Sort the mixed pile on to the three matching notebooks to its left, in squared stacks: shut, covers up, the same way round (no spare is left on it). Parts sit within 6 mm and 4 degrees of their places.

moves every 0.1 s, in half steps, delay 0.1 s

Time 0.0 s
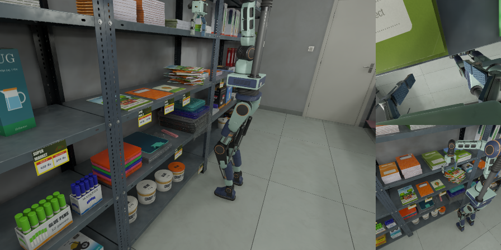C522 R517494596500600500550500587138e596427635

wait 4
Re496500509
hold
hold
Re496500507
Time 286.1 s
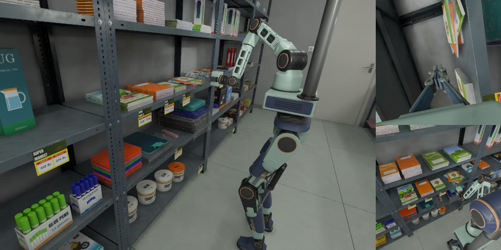C522 R527556630419499558499600500000e612472590

R548478590490502486500
R549476593490504486500
R547478584490504486500
R531486552494502491500
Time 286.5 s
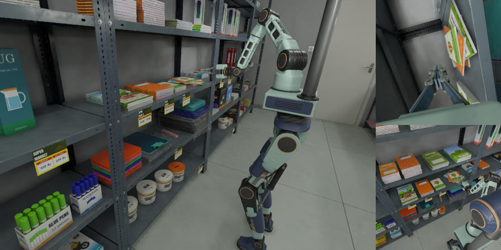C522 R537551650420512559509599493000e622462585

R511496517498502496500
hold
hold
hold
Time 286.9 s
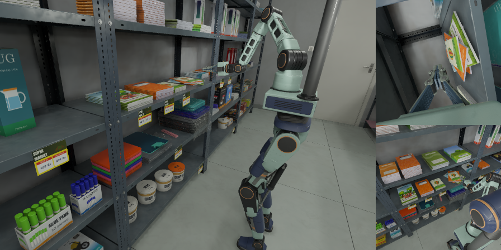C522 R539551652421514560511599491000e622461585

hold
R497500498
hold
hold
hold
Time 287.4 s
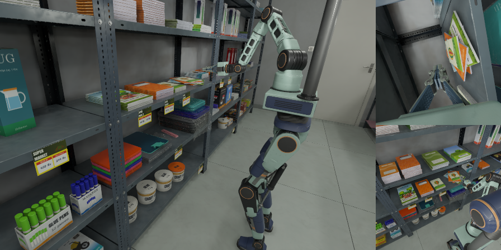C522 R538551652421514560511599492000e622461585

R464516524494512494500
R429530549489524488500
R414538553487530487500
R417538553486532488500
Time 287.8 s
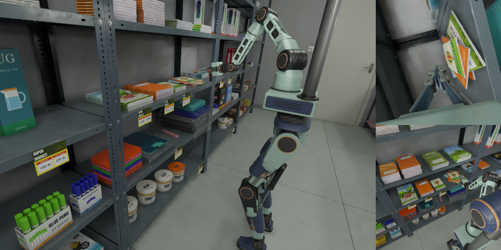C522 R526556660431522569516597484000e611464584

R418538554484532487500
R417538553483530486500
R418538551482530488500
R424538545484528492500
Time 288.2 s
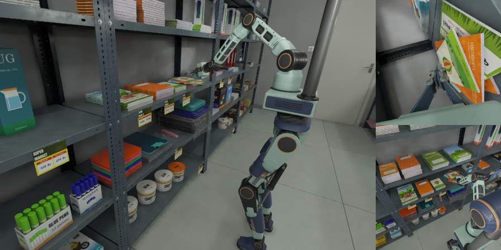C522 R509565673451537579520593469000e589473580

R440542529489520495500
R467546514494510498500
R508530498498506499500
R538510482
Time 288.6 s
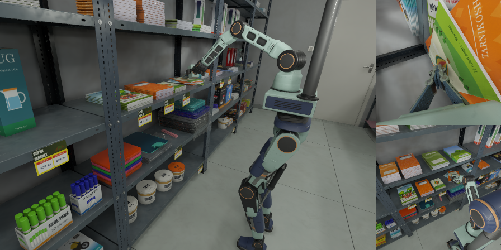C522 R501571676460541582518591463000e578482577

R551512474
R552512472
R549512473
R552512472497500498500
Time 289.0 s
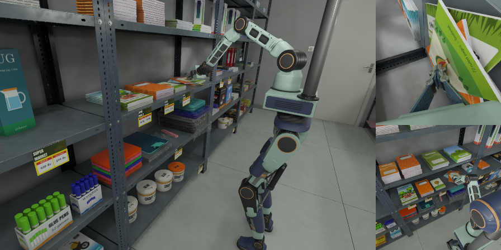C522 R512571671460540582518591464000e584475578

R549512473
R552512472
R552512472
R550512476
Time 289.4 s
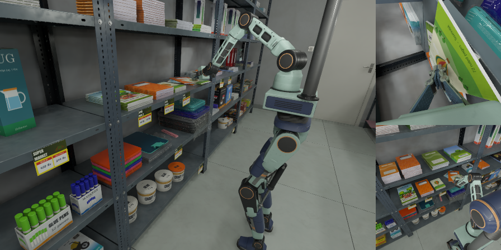C522 R522571665459540582518591464000e590469578

R530512484
hold
R504512498
hold
R504508498
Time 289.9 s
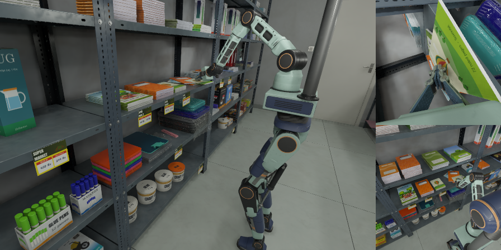C522 R526571663460541582518591463000e591468578

R504486498
R511466495498498499524
R543466486511492505500e533472498
R582486471522486510500
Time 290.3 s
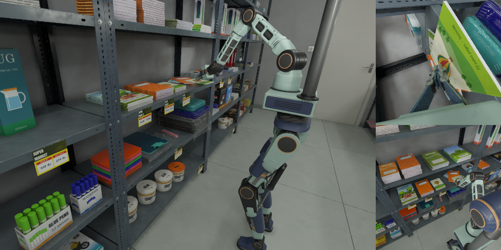C522 R528567662458540582518592464001e595463576

R598498465524480514500
R598500462525478517500
R595506462526480519500
R584516467526482519500
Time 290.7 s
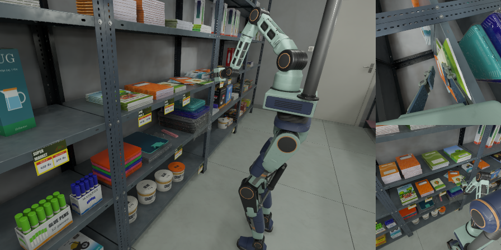C522 R549566654444521580512598483024e608467586

R551542481524488518500
R517560497519496518500
R489546517512500511500
R474516531
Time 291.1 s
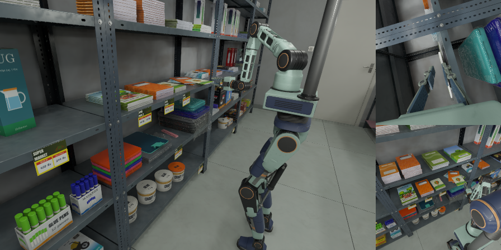C522 R557575651437502578501600499024e610487597

R470500538
R471500536
R483502522
R494500506
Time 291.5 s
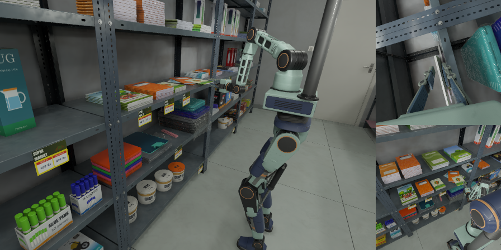C522 R551576659437500578500600500024e608489597

hold
R500500500500500500476
hold
R500502500
